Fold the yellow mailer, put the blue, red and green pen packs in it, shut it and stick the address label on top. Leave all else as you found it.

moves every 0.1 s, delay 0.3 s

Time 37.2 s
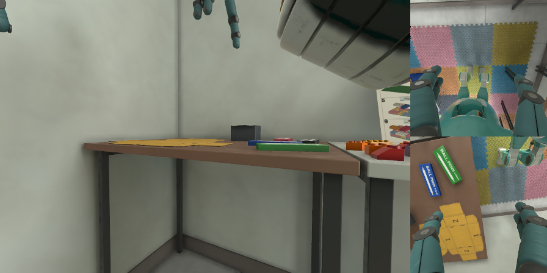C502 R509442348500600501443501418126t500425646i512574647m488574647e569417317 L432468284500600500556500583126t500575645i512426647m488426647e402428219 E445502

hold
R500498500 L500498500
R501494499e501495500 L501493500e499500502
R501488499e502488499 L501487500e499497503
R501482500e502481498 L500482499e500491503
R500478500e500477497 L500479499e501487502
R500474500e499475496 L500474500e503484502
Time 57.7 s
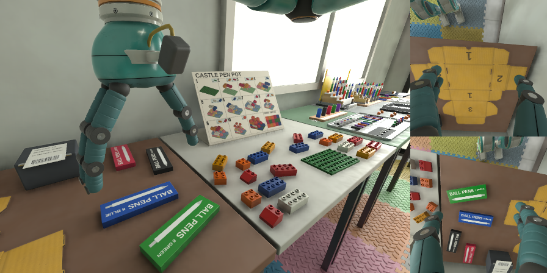C523 R482527303500600500430500429126t500425646i512574647m488574647e545470343 L397524231500600500418500443126t500575645i512426647m488426647e398469157 E448522

E526505
E556511
E590517
E618522
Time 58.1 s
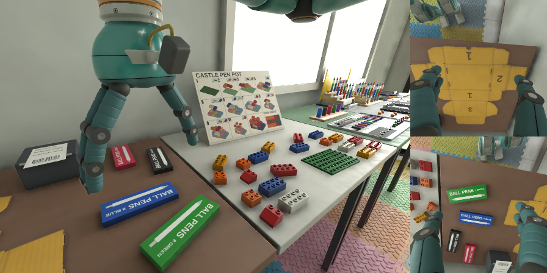C523 R482527303500600500429500429126t500425646i512574647m488574647e546470342 L397524232500600500418500443126t500575645i512426647m488426647e398469157 E449522

E637525
E645527
E640526
E622523
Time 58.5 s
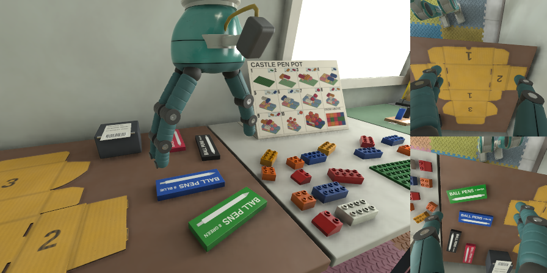C526 R507525306500600500410500455126t500425646i512574647m488574647e580468322 L404523264500600500404500472126t500575645i512426647m488426647e381468193 E467526

E593517
E557510
hold
hold
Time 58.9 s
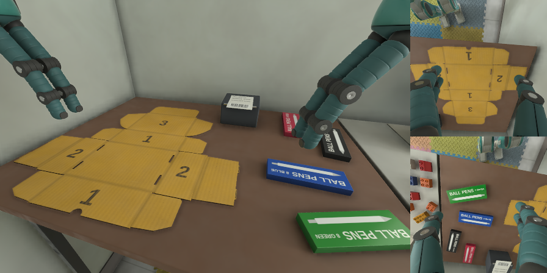C532 R551523288500600500401500514126t500425646i512574647m488574647e620466261 L442520313500600500405500531126t500575645i512426647m488426647e383465268 E502532

hold
hold
hold
hold
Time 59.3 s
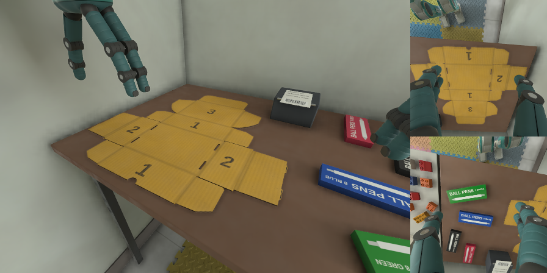C534 R562522278500600500406500533126t500425646i512574647m488574647e624465238 L460519323500600500413500549126t500575645i512426647m488426647e393464290 E513534

R503504505500492500500t500503500i500497500m500497500
R506508511500484500500t500512500i500489500m500489500
R507510513500480500500i500488500m500488500
R506510513500480500500t500510499i500489499m500489499
R506510513500481500500t500507499i500490499m500490499
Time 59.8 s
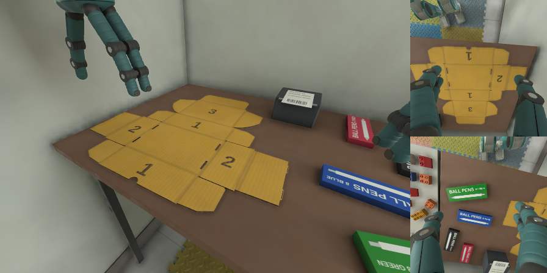C534 R563523279500600500403500526126t500427646i512572647m488572647e624466237 L460519324500600500413500550126t500575645i512426647m488426647e393464290 E513534

R506510513500481500500t500506500i500489500m500489500
R507510512500480500500t500506500i500488500m500488500
R507510512500480501500t500506500i500488500m500488500
R507509513500481500500t500507500i500495500m500495500
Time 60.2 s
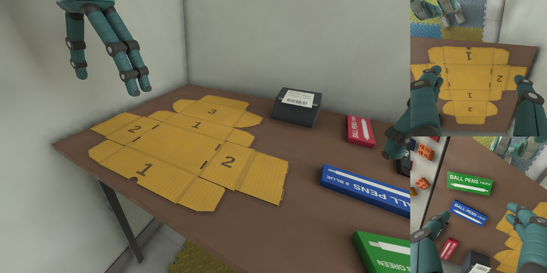C534 R566527285500600500400500497100t500440645i512557646m488557646e624468238 L460519324500600500413500550126t500575645i512426647m488426647e393464290 E513534

R506509513500481500500t500508500i500495500m500495500
R506509513500480500500t500509500
R507510512500480500500t500501500i500496500m500496500
R506510512501481500500t500512500i500487499m500487499
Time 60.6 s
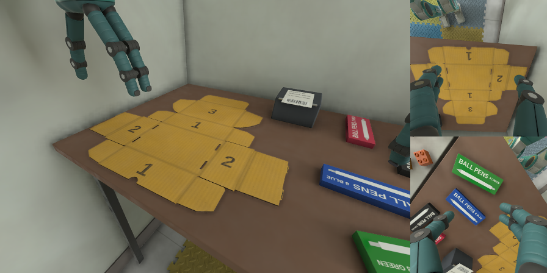C534 R568531290500600500405500468081t500447645i512546646m488546646e623470239 L460519324500600500413500550126t500575645i512426647m488426647e393464290 E513534

R506509513501481500500t500503500i500499500m500499500
R507509513500480500500t500504500i500498500m500498500
R507510513500480500500t500498500i500506501m500506501
R506510513500481500500i500504500m500504500
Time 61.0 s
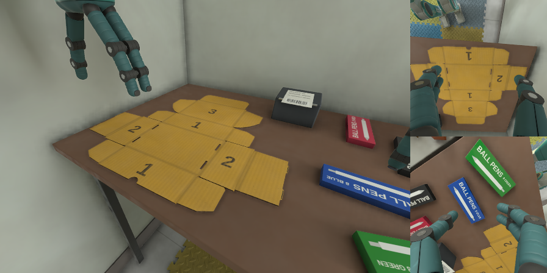C534 R571536296500600500419500441065t500456646i512538646m488538646e622473241 L460519324500600500413500550126t500575645i512426647m488426647e393464290 E513534

R506509512500482500500
R504505507500489500500
R501502502500496500500
hold
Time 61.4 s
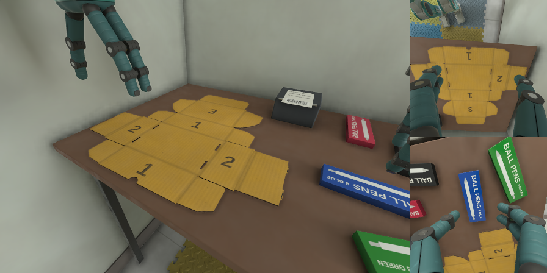C534 R574540301500600500439500420068t500456646i512542647m488542647e620475243 L460519324500600500413500550126t500575645i512426647m488426647e393464290 E513534

hold
R503517499e501504498
R505534499501500500500
R504541499
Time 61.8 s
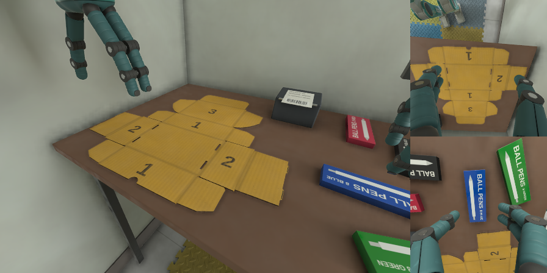C534 R575541303500600500445500416070t500456646i512543646m488543646e619475244 L460519324500600500413500550126t500575645i512426647m488426647e393464290 E513534

R502538500
R501528500
R500517500
hold
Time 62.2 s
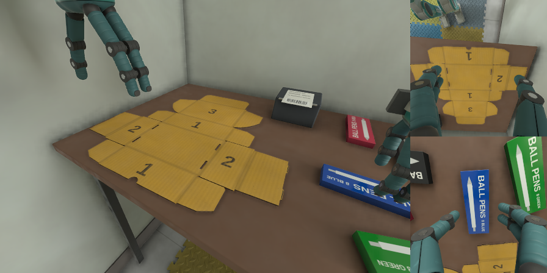C534 R576554302500600500445500417070t500456646i512543646m488543646e619480243 L460519324500600500413500550126t500575645i512426647m488426647e393464290 E513534

R500502500
hold
hold
Rt500504500i500496500m500496500
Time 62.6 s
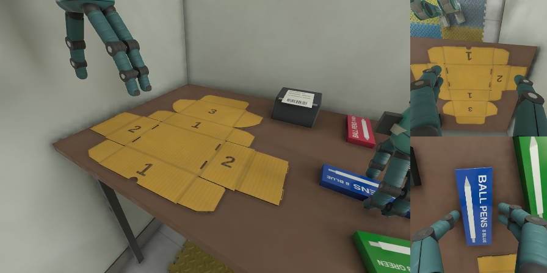C534 R577561302500600500445500417070t500456646i512543646m488543646e618485243 L460519324500600500413500550126t500575645i512426647m488426647e393464290 E513534

Rt500505500i500495500m500495500
Ri500495500m500495500
Rt500505500i500495500m500495500
Rt500505500i500495500m500495500
Rt500505500i500495500m500495500
Rt500505500i500495500m500495500
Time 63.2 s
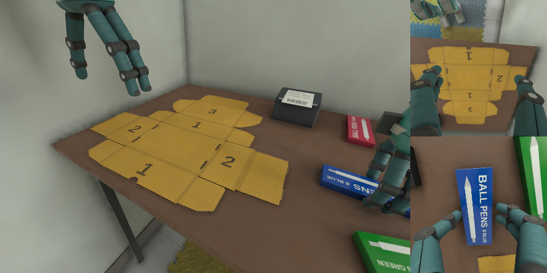C534 R577561302500600500445500417061t500461646i512538646m488538646e618485243 L460519324500600500413500550126t500575645i512426647m488426647e393464290 E513534

Rt500502500i500495500m500495500
Rt500502499i500499500m500499500
Rt500507498i500497499m500497499
Rt500511498i500494499m500494499
Rt500511498i500493499m500493499
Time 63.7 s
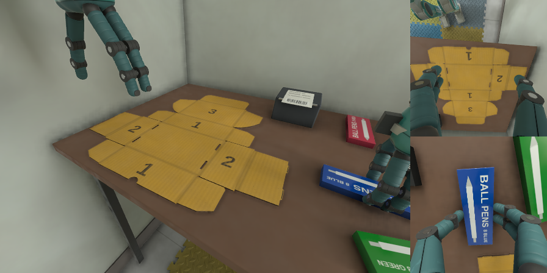C534 R577561302500600500445500417052t500464646i512533647m488533647e618484243 L460519324500600500413500550126t500575645i512426647m488426647e393464290 E513534

Ri500492499m500492499
Rt500510498i500491499m500491499
hold
Ri500492499
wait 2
R500488506
R501478514
R502482527500499500500
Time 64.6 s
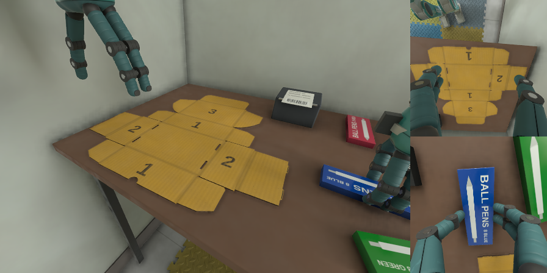C534 R577561302500600500445500417050t500466645i512533647m488533647e618484243 L460519324500600500413500550126t500575645i512426647m488426647e393464290 E513534

R503494537500498500500
R503499542500498500500
R503500542500498500500
R502506535501498500500
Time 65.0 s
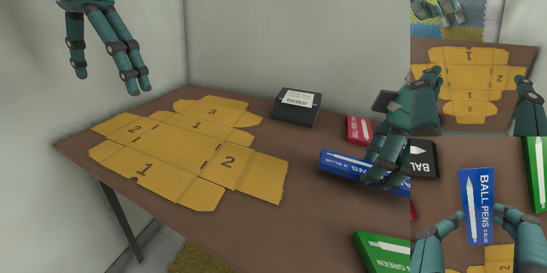C534 R577555311500600500446500416050t500466645i512533647m488533647e616482247 L460519324500600500413500550126t500575645i512426647m488426647e393464290 E513534

R502514526
R501515514
R501510505
hold
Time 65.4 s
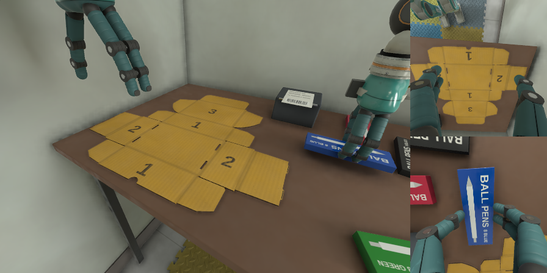C534 R578557327499600500448500414050t500466645i512533647m488533647e605484257 L460519324500600500413500550126t500575645i512426647m488426647e393464290 E513534

hold
R500500500
hold
R500501500500499500500t500508499i500494499m500494499
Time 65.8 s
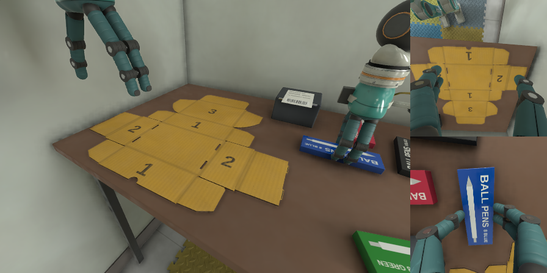C534 R579560329500600501448500414050t500466645i512533647m488533647e601486260 L460519324500600500413500550126t500575645i512426647m488426647e393464290 E513534

Rt500503500i500498500m500498500
Rt500499500i500501500m500501500
Rt500498500i500502500m500502500
Rt500497500i500503500m500503500
Rt500496500i500504500m500504500
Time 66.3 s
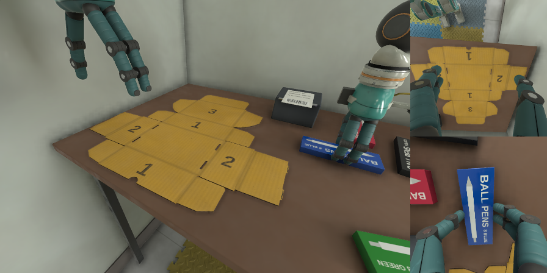C534 R579561329500600501449500414051t500465646i512533647m488534647e601487259 L460519324500600500413500550126t500575645i512426647m488426647e393464290 E513534

Rt500494500i500506500m500506500
hold
hold
hold
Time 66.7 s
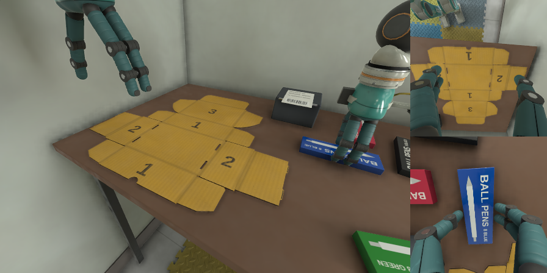C534 R579561329500600501449500414058t500462646i512537647m488537647e601487259 L460519324500600500413500550126t500575645i512426647m488426647e393464290 E513534

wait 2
R500496500
R500480500
R500464499e508479500
R499462497e509477499
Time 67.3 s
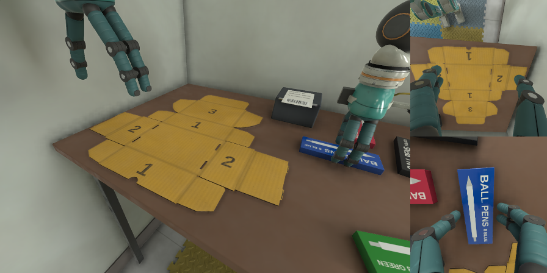C534 R579560329500600501449500414066t500458646i512541647m488541647e601487259 L460519324500600500413500550126t500575645i512426647m488426647e393464290 E513534

R497469495
R496472494
R497473494
R498483496
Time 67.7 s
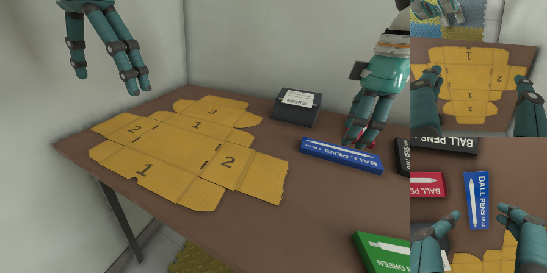C534 R578547328500600501449501414066t500458646i512541647m488541647e604480259 L460519324500600500413500550126t500575645i512426647m488426647e393464290 E513534

hold
hold
hold
R498501480500497500500t500498500i500502500m500502500
